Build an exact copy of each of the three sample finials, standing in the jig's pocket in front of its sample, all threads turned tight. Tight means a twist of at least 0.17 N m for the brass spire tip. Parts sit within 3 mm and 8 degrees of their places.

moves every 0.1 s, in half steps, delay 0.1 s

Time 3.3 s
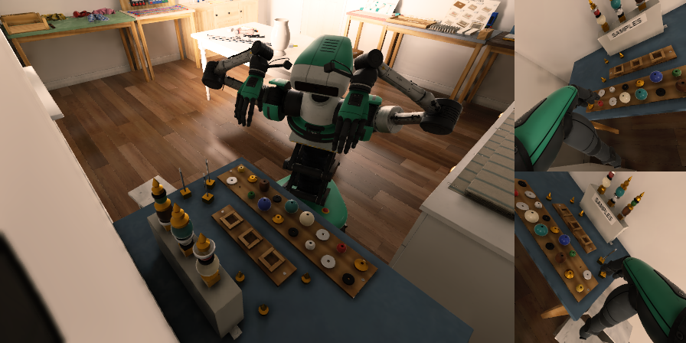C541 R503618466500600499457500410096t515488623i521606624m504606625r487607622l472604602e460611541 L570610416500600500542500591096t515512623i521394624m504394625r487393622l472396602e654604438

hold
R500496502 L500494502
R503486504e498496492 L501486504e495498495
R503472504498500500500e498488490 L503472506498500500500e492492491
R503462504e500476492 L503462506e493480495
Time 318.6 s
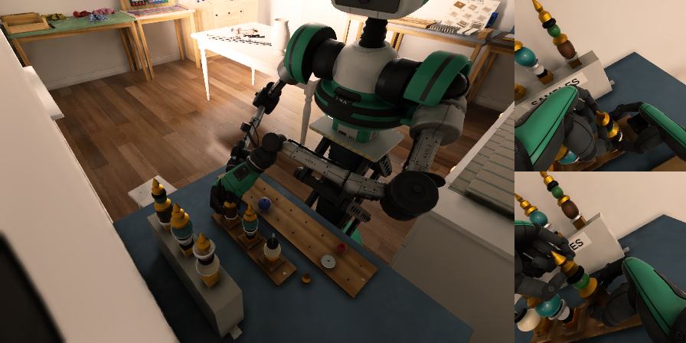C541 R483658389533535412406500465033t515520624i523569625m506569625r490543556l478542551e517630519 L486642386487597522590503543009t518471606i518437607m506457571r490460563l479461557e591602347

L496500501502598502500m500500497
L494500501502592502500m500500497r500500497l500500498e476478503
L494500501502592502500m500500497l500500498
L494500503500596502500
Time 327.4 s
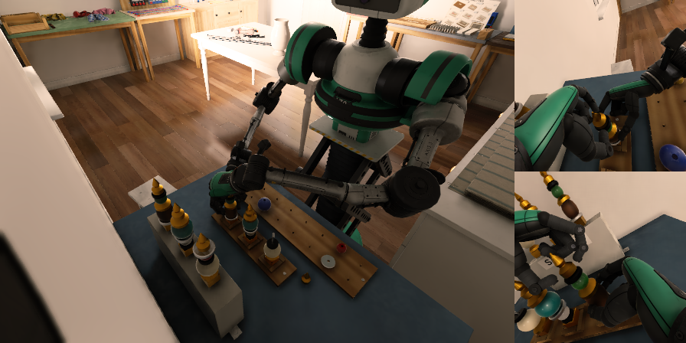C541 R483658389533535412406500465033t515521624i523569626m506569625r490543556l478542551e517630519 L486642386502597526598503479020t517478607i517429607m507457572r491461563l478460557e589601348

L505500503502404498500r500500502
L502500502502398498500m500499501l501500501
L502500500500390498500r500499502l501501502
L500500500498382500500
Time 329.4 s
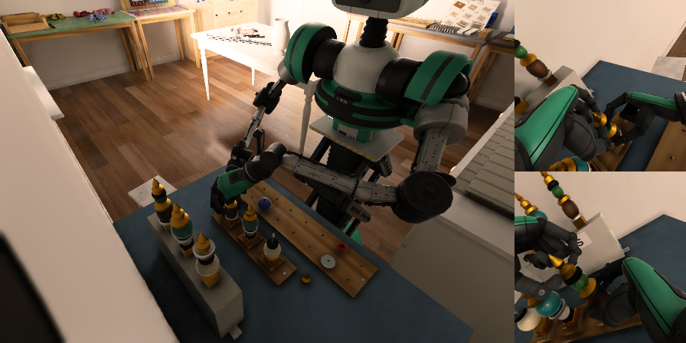C541 R483658389533535412406500465033t515520624i524568625m506569625r490543556l478542551e517630519 L486642386497597525600503501010t518471607i518436608m507456567r490460559l479460554e591601347

L494500501502596502500m500500497r500499497l500499498
L496500501502598502500
L496500503502590502500t500493497i501508497r500500499
L497500505500572502500t500499499i500502499m500500501r500500501l500501501
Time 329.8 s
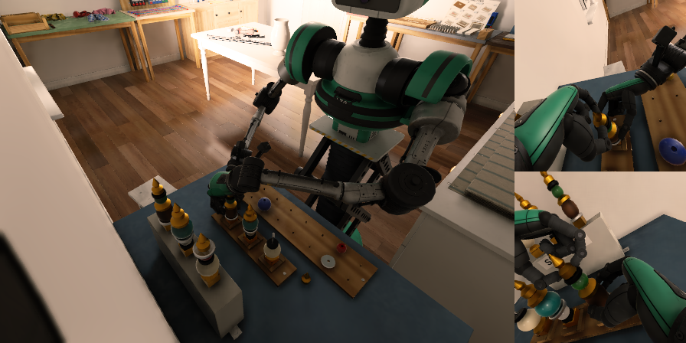C541 R483658389533535412406500465033t515520624i524568625m506569625r490543556l478542551e517630519 L486642386513596523580503440010t518471607i518436608m507456564r490459557l478459552e580599353

L499500504500548502500t500501500i500499500m500500502
L500498502500524500500t500502500i500498500
L502496500500502500500t499503501i500498500
L500496498500478500500t499503500i500498499
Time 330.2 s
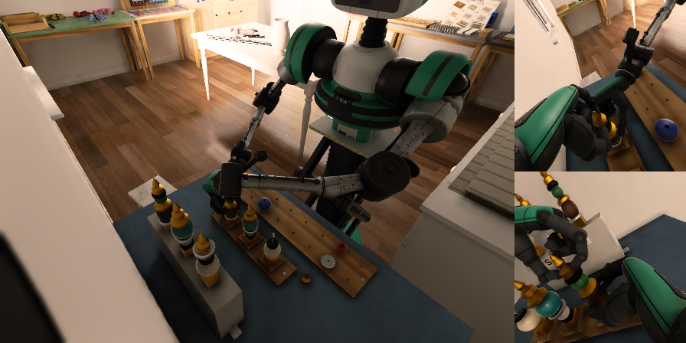C541 R483658389533535412406500465033t515520624i524568625m506569625r490543556l478542551e517630519 L486642387518596520566503425013t518473607i517434608m507456566r490459558l478460553e574597358

L502500498500454500500t499506500i499494499m500500502r500500502l501500502
L504500497500428500500t499504500m500501505r500501504l501501502e567510448
L506500497500412500500m500500506l501501503
L506498499500406500500i500499500m500500505l501501503e566506461
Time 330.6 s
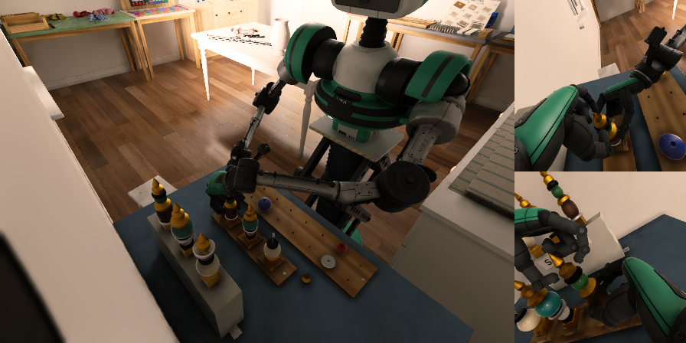C541 R483658389533535412406500465033t515520624i524569625m506569625r490543556l478542551e517630519 L486642386508597525592503460021t517478607i517428607m507457571r490460561l479461555e585599349

Rt502530491i498486496m500486494 L504500501500406500500r500500502l500500502
L503500504500404498500t500500499m499500502r500500502l500500502
L502500502500400498500r500500502
L502500500500396500500m500500501r500500502l500500502
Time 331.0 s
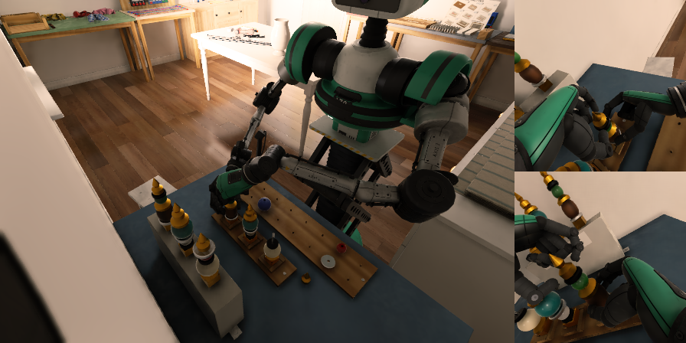C541 R483658389533535412406500465033t515520624i523568625m506569625r490543556l478542551e517630519 L486642387491597524597503525021t517478606i517428607m506456574r490460564l479462558e592602347

L500500500500388500500r500500502
L500500502500380500500
L500498502498392498500
L500498502498420498500e440512557
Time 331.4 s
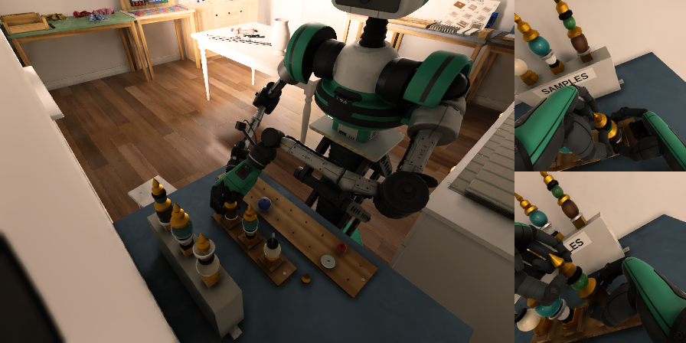C541 R483658389533535412406500465033t515520624i523568625m506569625r490543556l478542551e517630519 L486642386475596512552503585021t517478606i517428607m506456574r490460566l478461559e583609357

L500500502497454496500
hold
hold
hold
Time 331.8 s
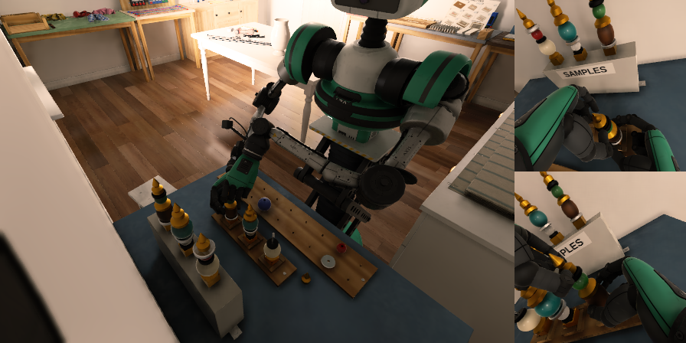C541 R483658389533535412406500465033t515520624i523568625m506569625r490543556l478542551e517630519 L486642386474596506534504594021t517478606i517428607m506456574r490460566l478461560e578609361

L500502502t500495500i500505500
L500504502
Lt501496500
Lt501498500i501505500
hold
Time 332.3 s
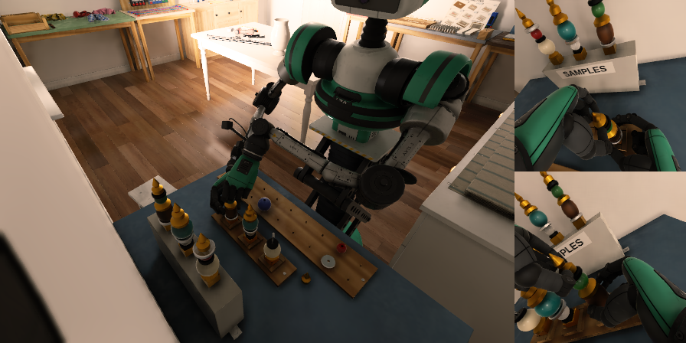C541 R483658389533535412406500465033t515520624i523568625m506569625r490543556l478542551e517630519 L486642386474596506534504594014t517474606i517433607m506456574r490460566l478461560e578609362

L502500502500504500500t500498500i500505500
L500500502500518500500t499500500i499500500
L500500500500540500500t500497499i501504498m500500499r500500499l500499499
L500500498500574500500t501493497i502508496m500500497r500500497l501499498e554484445
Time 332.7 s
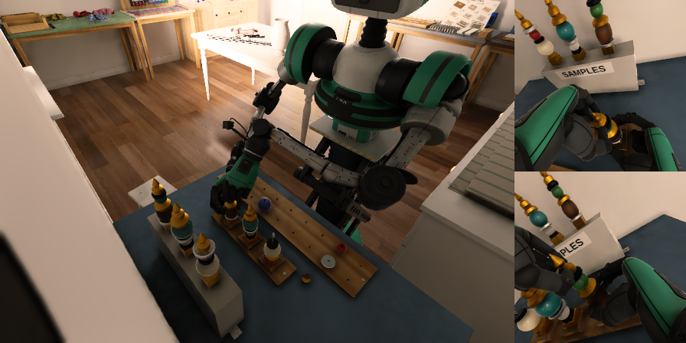C541 R483658389533535412406500465033t515520624i523568625m506569625r490543556l478542551e517630519 L486642387475597508542504591012t517473606i517435608m507456574r490460566l478461559e580609359

L499500496502604502500t501489495i502512494l501499497
L500498498502618502500m500500497r500500497
L498500500502616502500t500488496i502513495m500500497r500500497l501500498
L496498501502608502500m500500497r500500497l500500498
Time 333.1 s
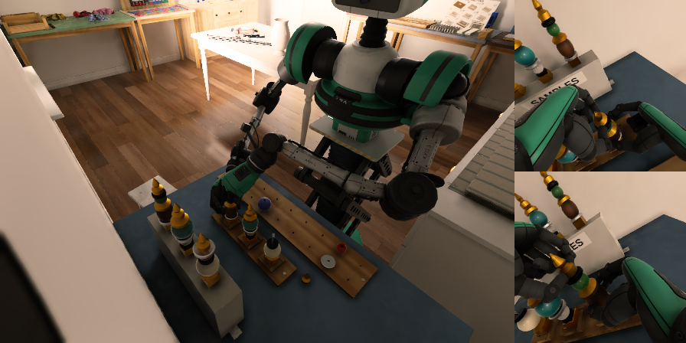C541 R483658389533535412406500465033t515520624i523568625m506569625r490543556l478542551e517630519 L486643387487597522590503543010t518471606i518436607m507456571r490460562l479460557e591604348

L496500501502600502500m500500497r500500497l500500498e493466485
L496500501502596502500t501489495m500500497r500500497l500500498
L496500501502596502500e455484519
L494500503502596502500m500500497r500499498l500499498
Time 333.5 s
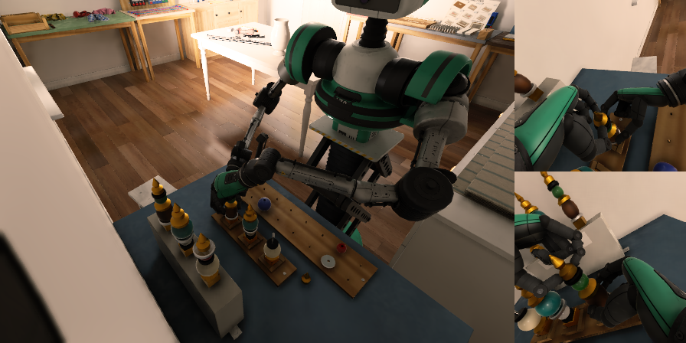C541 R483658389533535412406500465033t515520624i523568625m506568625r490543556l478542551e517630519 L486643387504597526597502475010t518471607i518436608m507456567r490460559l479460554e587598348

L494500503503588504500t500494497i501507497m500500499l500500499
L497500505503572504500t499499500i500501500m500500501r500500501l500500501
L501498504500548502500t499501500i500499500
L500496502t499502500i500499499
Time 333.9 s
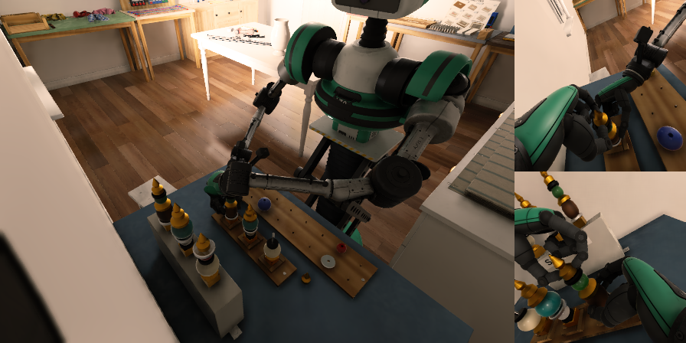C541 R483658389533534412406500465033t515520624i523568625m506568625r490543556l478542551e517630519 L486643387517596521569504428010t518471607i517436609m507456566r491460558l479460553e574597357

L500496500498498500500t499503500i500498499
L502498498500476500500t500504501i500498500
L504500497500452500500t499507501i499493500m500500503r500500502l500500502
L504500497500428498500t499504500i499495500m500500505e567504448
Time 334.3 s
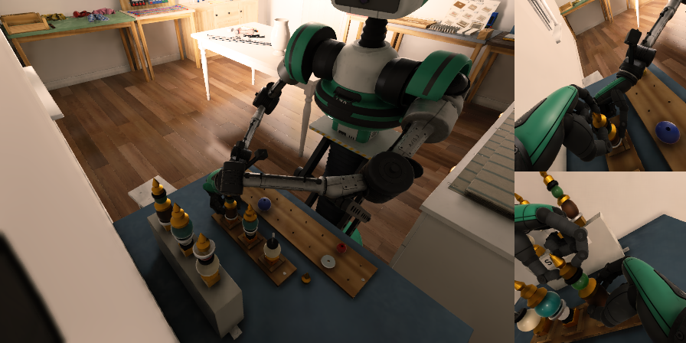C541 R483658389533535412406500465033t515520624i523568625m506568625r490543556l478542551e517630519 L486642387516596522573504431015t517475607i517433608m507456567r491460559l478460554e578598353

L504500497500414498500m500500505
L504498499500408500500t500499499m500500504r500500502l500500502e562500461
L504498501500408500500
L505500503500408500500m500500502r500500502
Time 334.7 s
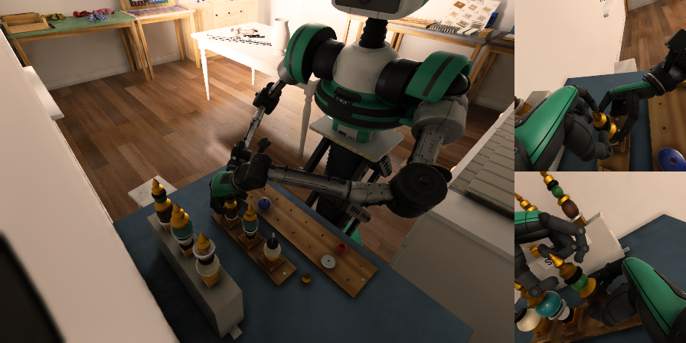C541 R483658389533535412406500465033t515520624i523568625m506568625r490543556l478542551e517630519 L486642387501597526599503484021t517478607i517429608m507456573r491460562l478460557e590598345

L502502502500404500500r500500502l500500502
L502500502500398500500
L500498502500388500500r500500502
L500498502500380498500r499500502l501501501
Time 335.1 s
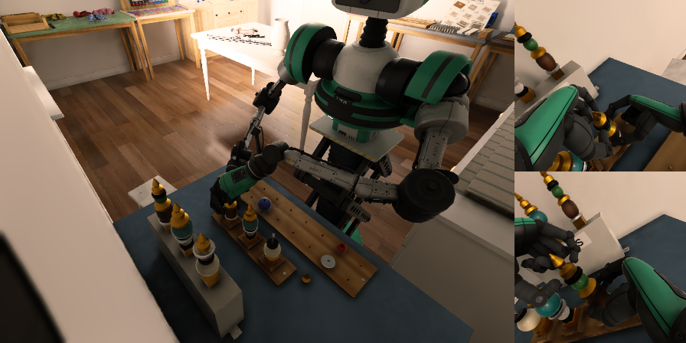C541 R483658389533535412406500465033t515520624i523568625m506568625r490543556l478542551e517630519 L486642387484596522587503549020t517478607i517429608m507456574r491460564l478460559e589603349

L500500502500390498500e426524567
L500500502498418498500
L500500500497450496500
hold
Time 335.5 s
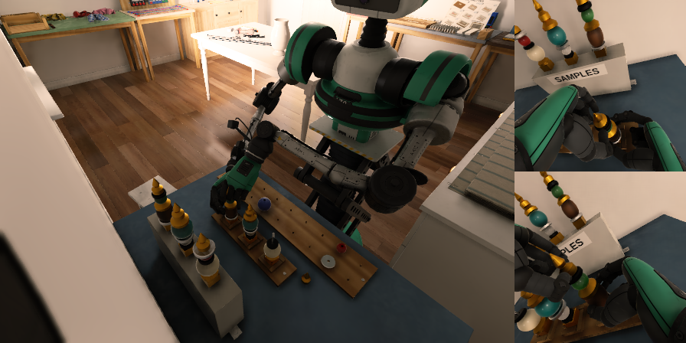C541 R483658389533534412406500465033t515520624i523568625m506568625r490543556l478542551e517630519 L486642387473596508539504592020t517478606i517429608m507456574r490460566l479461560e578607359

hold
hold
hold
L502502500t500497500i500503500
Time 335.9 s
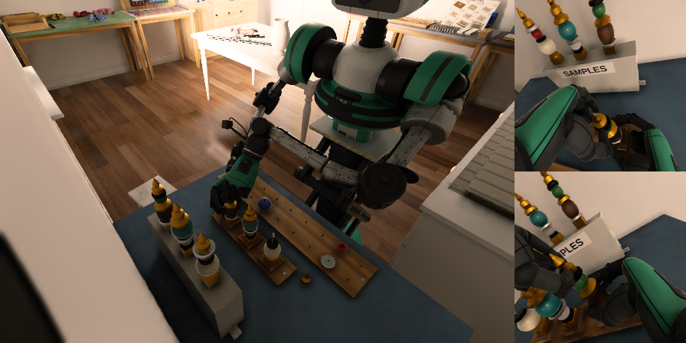C541 R483658389533535412406500465033t515520624i523568625m506568625r490543556l478542551e517630519 L486642387474596506534503594020t517478606i517429608m507456574r490460566l479461560e577607360

Lt501495500i501505500
Li501505500
L500500500i501505500
Li501505500
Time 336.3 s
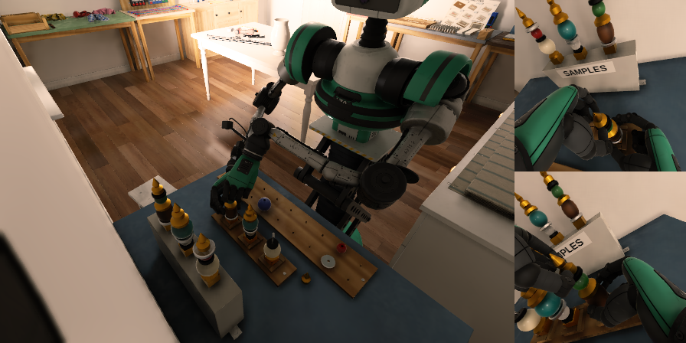C541 R483658389533535412406500465033t515520624i523568625m506568625r490543556l478542551e517630519 L486642386475597506534503594013t518473607i518433608m507456574r490460566l479461560e577607360

Lt500498500i500505500
Lt499499499i500503498
L500500500500502500500t500492496i501509495m500500497r500499498l500499498
L500500500500514500500t501485493i503514491r500500497l501500497
L500500500500530502500t502483492i503516491m500500497l501500497
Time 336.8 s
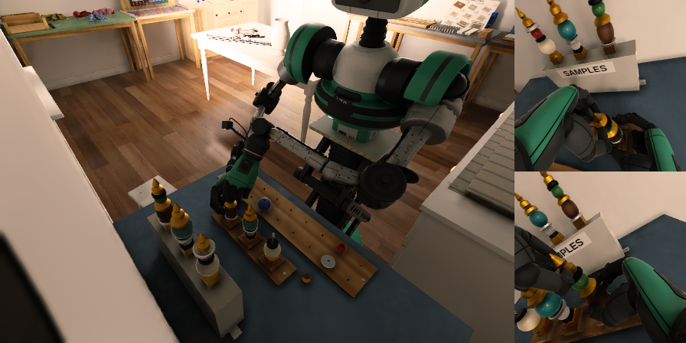C541 R483658389533535412406500465033t515520624i523568625m506568625r490543556l478542551e517630519 L486642386475597506535503593010t517472606i518437607m507456573r490460565l479461559e578607359

L500500500500556502500t502482492i504518491m500500497r500500497l501500497
L500500498500580500500i504518490m500500497r500500497e556480444
L500500498500594500500t500482491m500500497l500500498
L498502498500594502500t500486494i503514493
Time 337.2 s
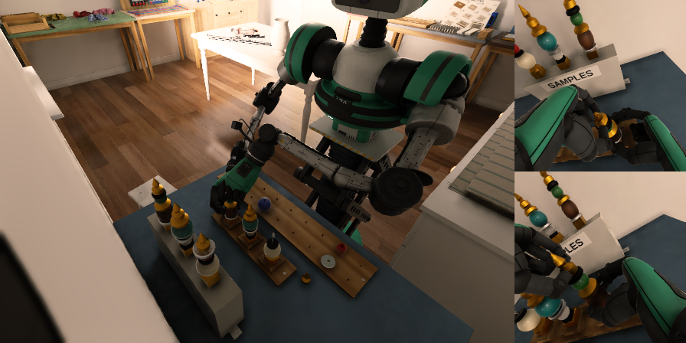C541 R483658389533535412406500465033t515520624i523568625m506568625r490543556l478542551e517630519 L486642387480597516571503571010t520472607i518437608m507456569r490460561l479461555e587603350

L498500500502574502500t499495498i501505498m500500501r500500501l501500500
L498500500502550502500t500501500i500499500l500500501e517482480
L498500502502524502500t499502500
Rt501530491m500487496 Lt499503500i500498500
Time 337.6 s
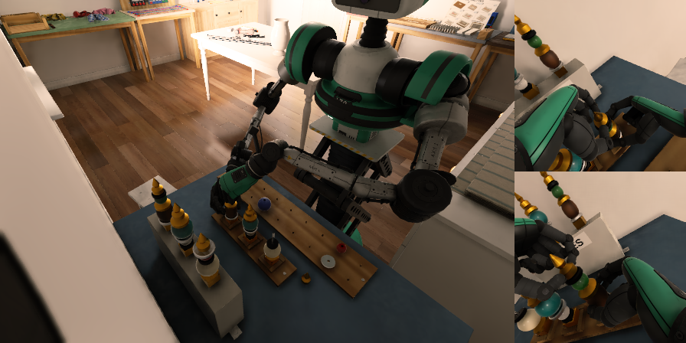C541 R483658389533535412406500465033t515520624i523568625m506568625r490543556l478542551e517630519 L486642387489597523595503532011t520472607i518436608m507456569r490460562l479461555e591600346

L500498500500502502500t499503500i500498500
Lt499505500i499494500m500500501r500500501l501500501
L500500500500500500500t498504500i499494500m500500503r500500502l501500502
L500500500m500500504l500500502
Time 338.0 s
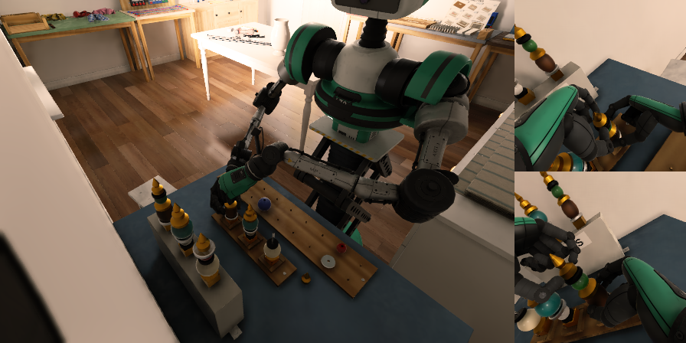C541 R483658389533535412406500465033t515520624i523568625m507569625r490543556l478542551e517630519 L486642387488596524595504530018t519477607i517431608m507456570r490460562l479461556e592600346

Lr500500502l500500502
Lt499500500r500500502l500500502
Lm500500501
Lt500495500i501505500r500499502
L500498502
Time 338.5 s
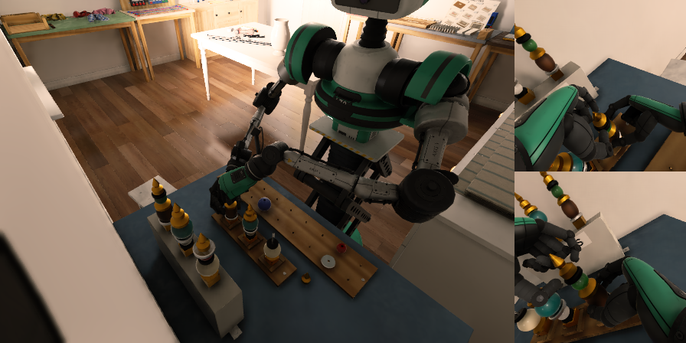C541 R483658389533535412406500465033t515520624i523568625m507569625r490543556l478542551e517630519 L486642387489596524595504531021t517478607i517428608m507456574r490460565l479461559e592600346

Li501505500
Li500505500
L500500500500502500500t500499500i500505500
Lt500498500i500501500
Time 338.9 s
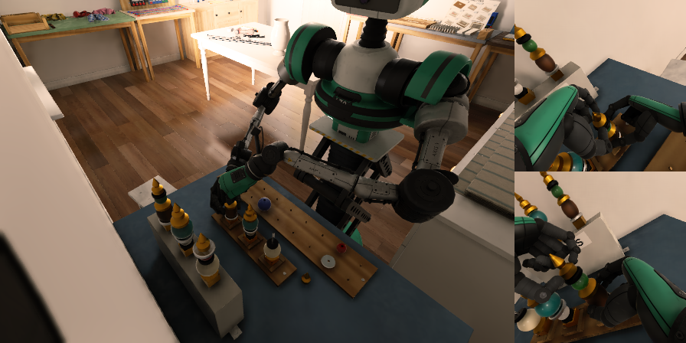C541 R483658389533535412406500465033t515520624i523568625m507569625r490543556l478542551e517630519 L486642387489596524595504531013t517473607i517435608m507456574r490459566l479461559e591600346

hold
Lt500495497i501507496m500500499r500500498l500500499
Lt501489495i503515493m500500497r500500497l500500497
Lt502483492i504519490l501500497
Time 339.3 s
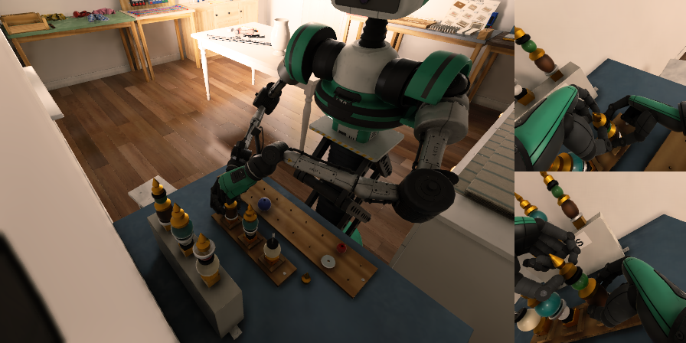C541 R483658389533535412406500465033t515520624i523568625m507569625r490543556l478542551e517630519 L486642387489596524595504530011t517472606i518436608m507456573r490459565l478461559e592600346

Lm500500497r500500497
Lt502481492i504519490m500500497r500500497l501499498
Lt502482491m500500497l501499498
Lm500500497r500500497l500500498
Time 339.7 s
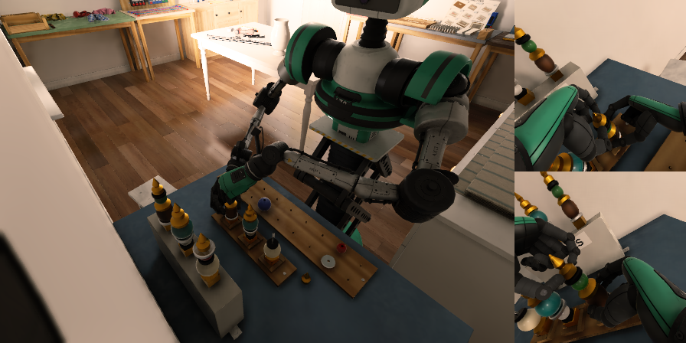C541 R483658389533535412406500465033t515520624i523568625m507569625r490543556l478542551e517630519 L486642387489596524595504530010t517472607i518437608m507456569r490460562l479460556e592600346

Li504519489m500500497r500500497l500500498
L502500502500502500500
L500500502500512500500m500500497r500499497l500499498
L500500500500522500500
